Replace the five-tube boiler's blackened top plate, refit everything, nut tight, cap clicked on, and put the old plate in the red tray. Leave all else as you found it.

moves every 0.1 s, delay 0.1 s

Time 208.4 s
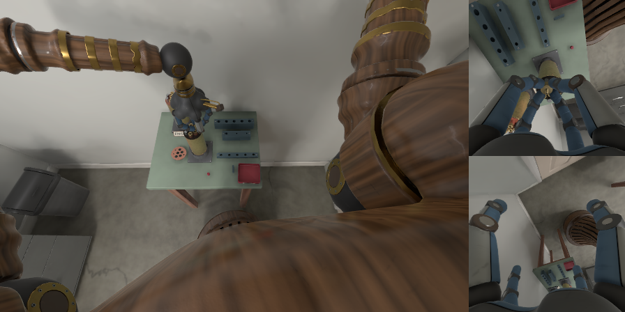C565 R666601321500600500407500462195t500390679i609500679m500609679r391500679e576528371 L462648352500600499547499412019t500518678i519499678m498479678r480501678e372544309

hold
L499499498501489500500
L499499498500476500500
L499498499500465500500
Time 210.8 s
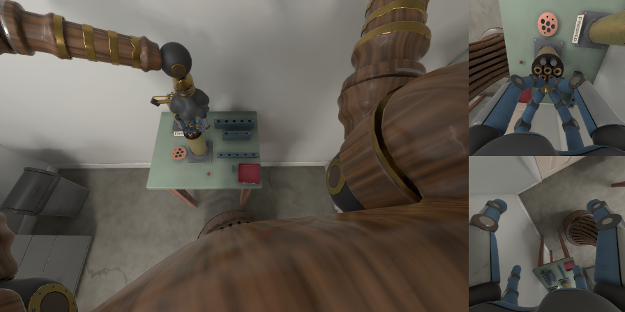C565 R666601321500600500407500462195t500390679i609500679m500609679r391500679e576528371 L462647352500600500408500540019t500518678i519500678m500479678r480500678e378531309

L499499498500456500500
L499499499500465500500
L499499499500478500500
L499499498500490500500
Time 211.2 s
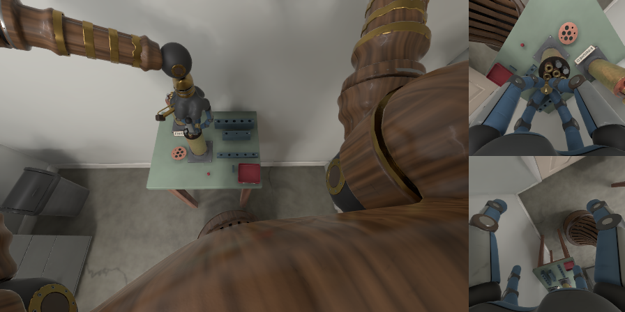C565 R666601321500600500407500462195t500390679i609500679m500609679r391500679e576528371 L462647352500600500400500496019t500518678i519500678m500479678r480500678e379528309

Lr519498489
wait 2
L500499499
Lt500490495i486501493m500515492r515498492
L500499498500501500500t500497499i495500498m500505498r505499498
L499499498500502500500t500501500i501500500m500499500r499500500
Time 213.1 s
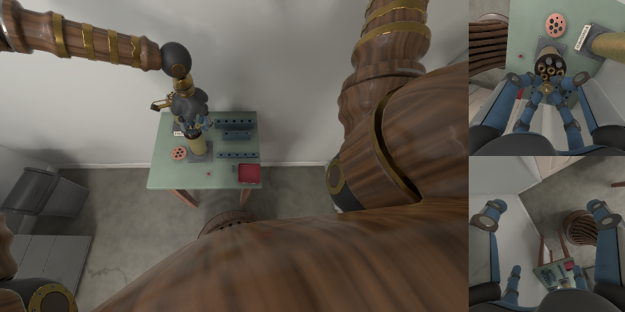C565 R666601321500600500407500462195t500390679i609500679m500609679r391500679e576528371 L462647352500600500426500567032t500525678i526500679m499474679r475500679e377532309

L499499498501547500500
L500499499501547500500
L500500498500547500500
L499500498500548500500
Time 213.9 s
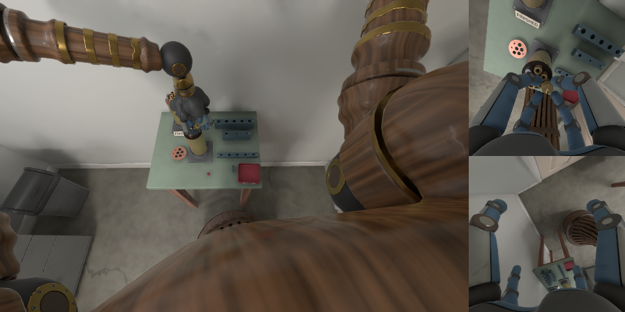C565 R666601321500600500407500462195t500390679i609500679m500609679r391500679e576528371 L462647352500600500549500587032t500525678i526500679m499474679r474500679e374538309

L499500498500547500500
L499499499500547500500
L499499499500547500500
L499499499500547500500
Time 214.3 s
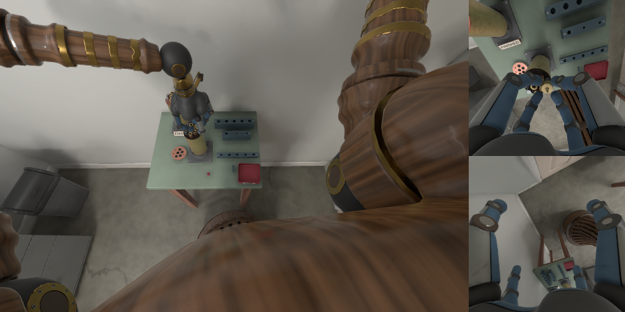C565 R666601321500600500407500462195t500390679i609500679m500609679r391500679e576528371 L462647352500600500597500525032t500525678i526500679m499474679r474500679e374540309

L500499498500548500500
L500499498501548499500
L499500498500547499500
L499500498500547500500
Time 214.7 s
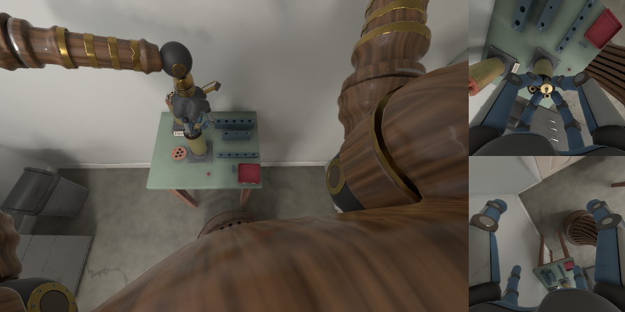C565 R666601321500600500407500462195t500390679i609500679m500609679r391500679e576528371 L462647352500600500589499454032t500525678i526500679m499474679r474500679e372543309

L500499499500547500500
L500499499500547500500
L500500499501547500500
L499500498501548500500
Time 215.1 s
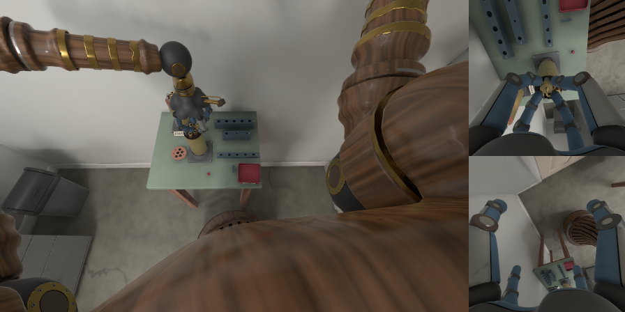C565 R666601321500600500407500462195t500390679i609500679m500609679r391500679e576528371 L462647352500600500545500411032t500525678i526500679m499474679r474500679e372544309

L499499498500548500500
L499499498500547500500
L499499499500547500500
L499499499500547500500
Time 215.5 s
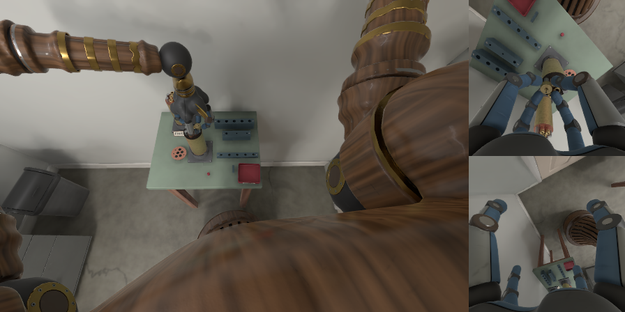C565 R666601321500600500407500462195t500390679i609500679m500609679r391500679e576528371 L462647352500600500466500406032t500525678i526500679m499474679r474500679e372546309

L500499499500544500500
L500500498500537500500
L500500498500526500500
L499499498500513500500
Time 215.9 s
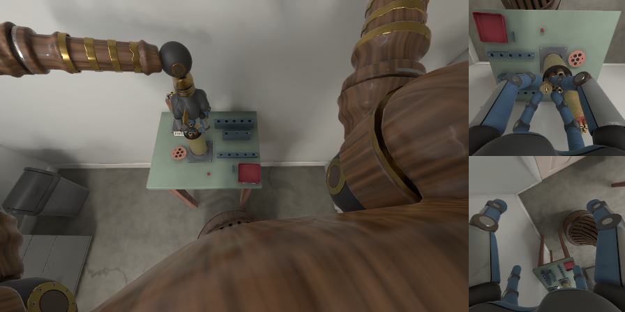C565 R666601321500600500407500462195t500390679i609500679m500609679r391500679e576528371 L462647352500600500424500435032t500525678i526500679m499474679r474500679e371547309

hold
hold
hold
hold
L500500499501498500500t500496501i495500500m501506500r504500501
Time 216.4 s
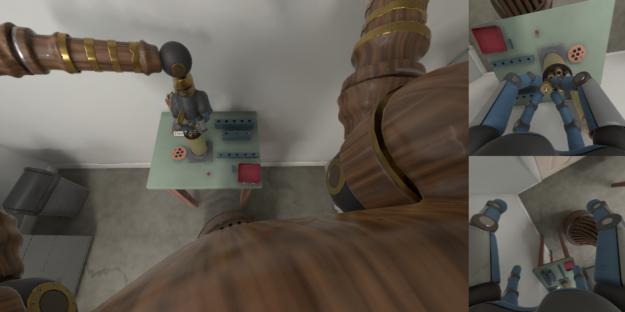C565 R666601321500600500407500462195t500390679i609500679m500609679r391500679e576528371 L462647352500600499420500440032t500525678i526500679m499474679r474500679e371547309

hold
L499499498500498500500t500496500i495500500m500506500r505500500
L499499498500498500500t500494499i494500499m500506499r507500499
L499499498500497500500t500499499i499500499m500501499r506500499
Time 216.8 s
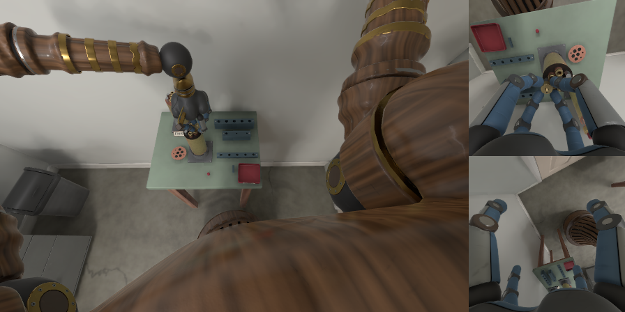C565 R666601321500600500407500462195t500390679i609500679m500609679r391500679e576528371 L462647352500600500422500438023t500521679i522500680m500479680r479500680e371547309

Lt500498499i496500498m500505498r504500498
L500500499500498500500t500495497i492500495m500510495r507500495
L500500499500495500500t500494497i490500495m499511495r508500495
L499499498500486500500
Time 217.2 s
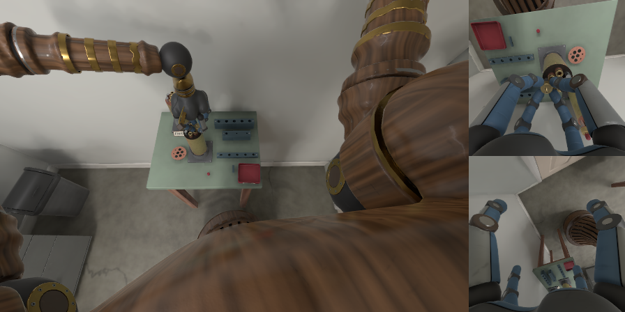C565 R666601321500600500407500462195t500390679i609500679m500609679r391500679e576528371 L462647352500600500425500434021t500521679i521500679m500480679r480500679e372547309

L499499498500474500500
L499499498500463500500t500494497m500510495r509500496
L499499498500456500500t500493496i489500495m500512494r510500495
L500499499500453500500t500492496i488500494m500513493r512500494
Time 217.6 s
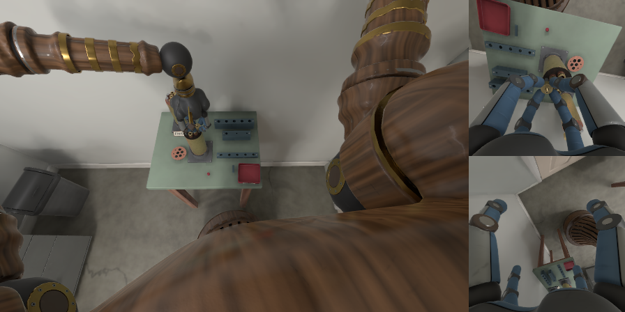C565 R666601321500600500407500462195t500390679i609500679m500609679r391500679e576528371 L462647352500600500459500409021t500520679i521500679m500480679r480500679e372546309

L500499499500453500500
L499498498500453500500
L499498498500453500500
L499499499501453500500
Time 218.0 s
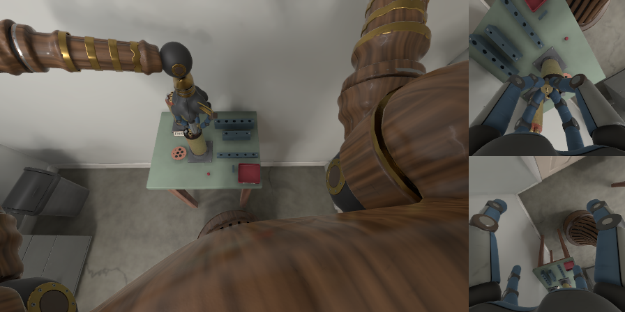C565 R666601321500600500407500462195t500390679i609500679m500609679r391500679e576528371 L462647352500600499529499404021t500520679i520500679m500480679r480500679e372544309

L499499499501452500500
L500499498500452500500
L500499498500453500500e504495502
L499499498500453500500
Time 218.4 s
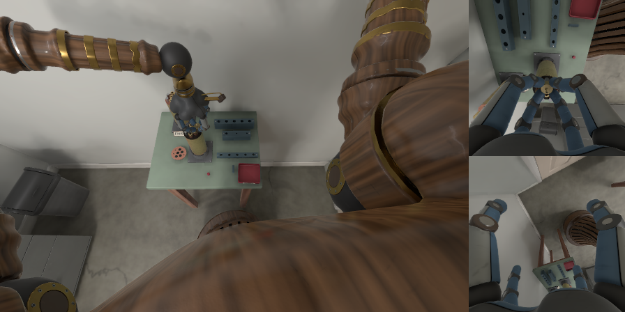C565 R666601321500600500407500462195t500390679i609500679m500609679r391500679e576528371 L462647352500600500585500448021t500520679i520500679m500480679r480501679e373542309

L499499498500453500500
L499499498500452500500
L499499499500452500500
L499499499500453500500
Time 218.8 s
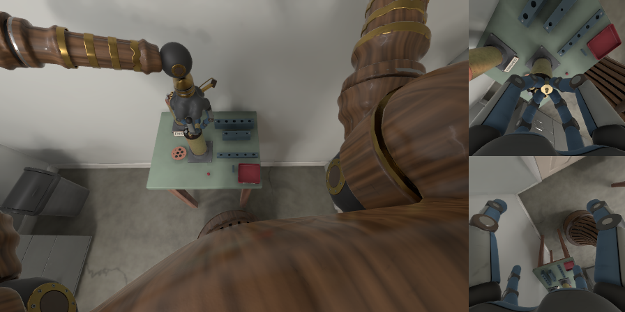C565 R666601321500600500407500462195t500390679i609500679m500609679r391500679e576528371 L462647352500600500598500517021t500520679i520500679m500480679r480501679e374540309

L500499499500453500500
L500499498500453500500
L499499498500453500500
L499499498500452500500
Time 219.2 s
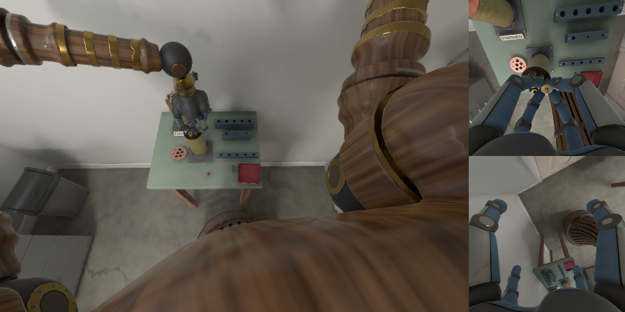C565 R666601321500600500407500462195t500390679i609500679m500609679r391500679e576528371 L462647352500600500556500583021t500520679i520500679m500480679r480501679e374538309

L499499498500452500500
L499499498500453500500
L499499498500453500500
L499499499500453501500
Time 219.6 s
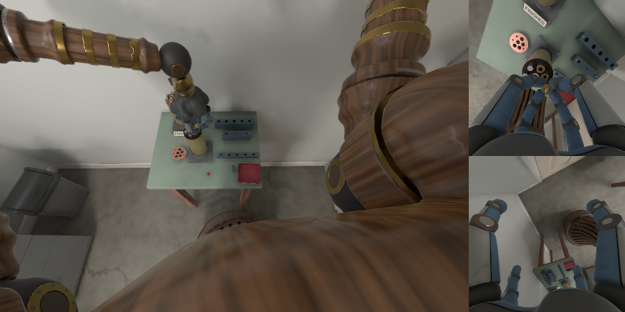C565 R666601321500600500407500462195t500390679i609500679m500609679r391500679e576528371 L462647352501600500487500599021t500520679i520500679m500480679r480501679e375536309

L500499499500452501500
L500499499500452500500
L499499498500453500500m501512494r511499494
L499499498500453500500
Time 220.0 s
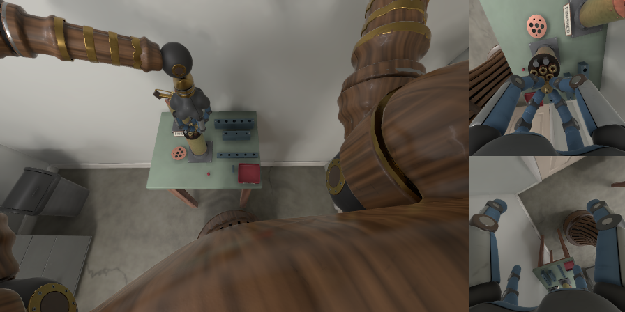C565 R666601321500600500407500462195t500390679i609500679m500609679r391500679e576528371 L462647352500600500424500565021t500520679i520500678m500480679r480501679e377532309

L499499498500453500500
L499499498500456500500
L499499498500462500500
L499499498500473500500
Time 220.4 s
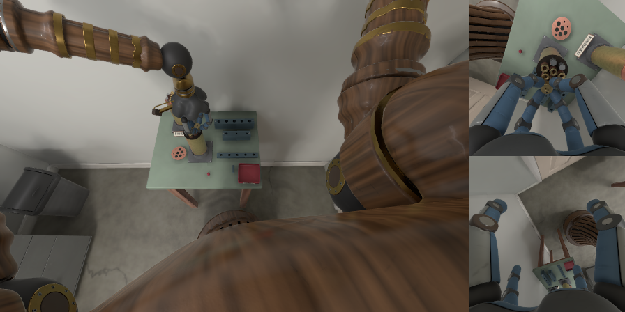C565 R666601321500600500407500462195t500390679i609500679m500609679r391500679e576528371 L462647352500600500400500506021t500520678i520500679m500480679r480500679e379529309

L499499499500488500500
hold
hold
L500499498t500494497i491500496m501510495r509499496
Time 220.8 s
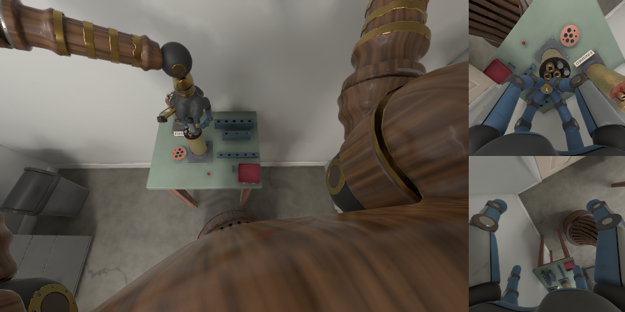C565 R666601321500600500407500462195t500390679i609500679m500609679r391500679e576528371 L462647352500600500400500495021t500520678i520500679m500480679r480500679e379529310

L500499498500502499500t500498499i496500498m500504498r504500498
L500499499500503499500t500501500i501500500m500499500r499500500
L500499499500502500500t500501500i501500500m500499500r499500500
L500499499500502500500t500502500i502500500m500498500r498500500
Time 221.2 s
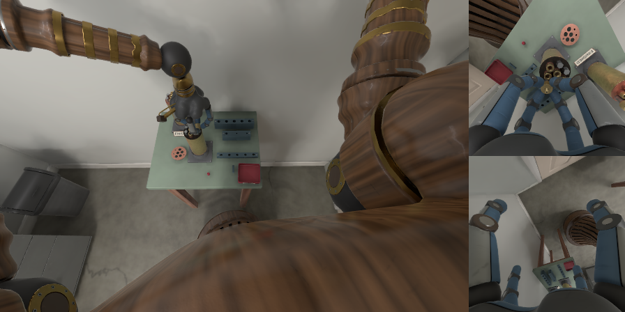C565 R666601321500600500407500462195t500390679i609500679m500609679r391500679e576528371 L462647352500600500400500498024t500522679i522500679m500478680r478500679e379529310

L500499499500503500500t500502500i502500500m500498500r498500500
Lt500503500i503500500m500497500r497500500
L500499498500504500500m500496500
L499499498501514500500t500502500r498500500
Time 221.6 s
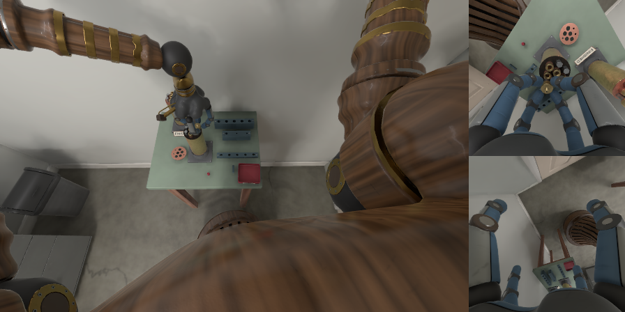C565 R666601321500600500407500462195t500390679i609500679m500609679r391500679e576528371 L462647352500600500400500505030t500525679i525500679m500475679r476500679e379529310

L499499499501526500500m500499500
L499499499500537500500r499500500
L499500498500544500500
L499500498500547500500
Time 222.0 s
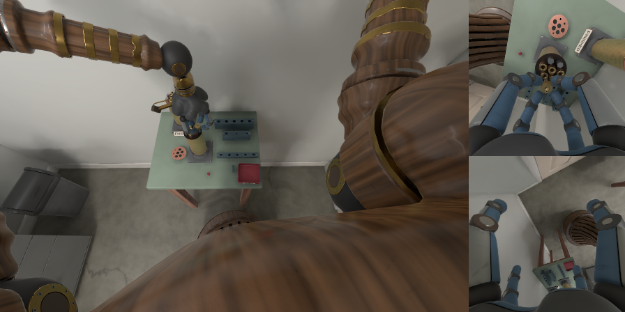C565 R666601321500600500407500462195t500390679i609500679m500609679r391500679e576528371 L462647352500600500420500559031t500525679i525500679m500474679r475500679e377532310

L500499499500547500500
L500499499501547500500
L499500498501547500500
L499500498500547500500
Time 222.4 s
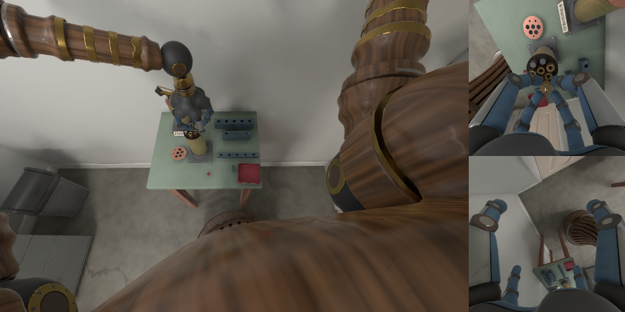C565 R666601321500600500407500462195t500390679i609500679m500609679r391500679e576528371 L462647352500600500470500595031t500525679i525500679m500474679r475500679e376535309

L500499498500548500500
L500499498500548500500
L499499499500547499500
L499499499500547499500
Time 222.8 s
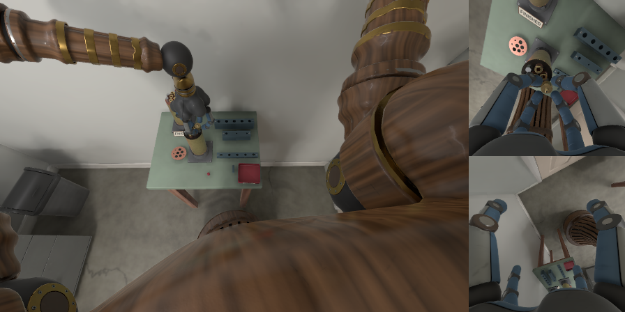C565 R666601321500600500407500462195t500390679i609500679m500609679r391500679e576528371 L462647352500600499549500587031t500525679i525500679m500474679r475500679e375538309

L499500498501547500500
L499500498501547500500
L499499498500547500500
L500499499500547500500
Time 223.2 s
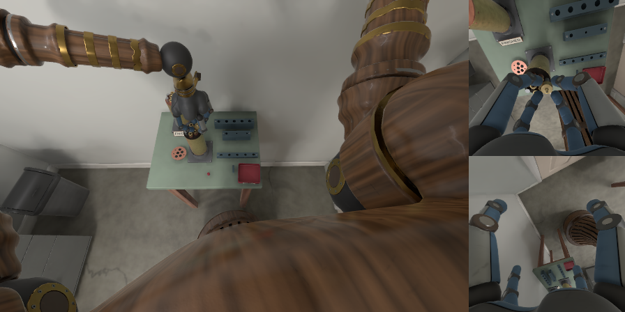C565 R666601321500600500407500462195t500390679i609500679m500609679r391500679e576528371 L462647352500600500591500542031t500525679i525500679m500474679r475500679e374540309

L500499499500548500500
L499499499500548500500
L499500498500547499500
L499500498500547499500
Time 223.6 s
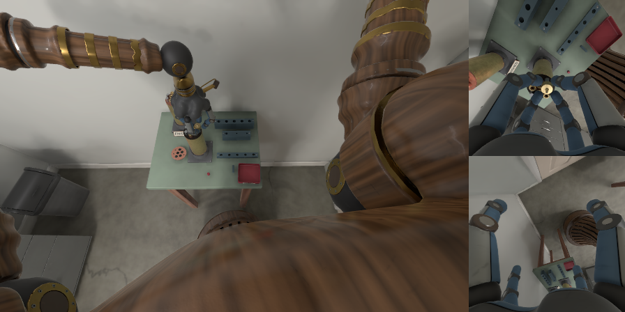C565 R666601321500600500407500462195t500390679i609500679m500609679r391500679e576528371 L462647352500600500593500463031t500525679i525500679m500474679r475500679e373543309

L499499498500547500500
L500499498501547500500
L501499499501547500500
L500499499500547500500
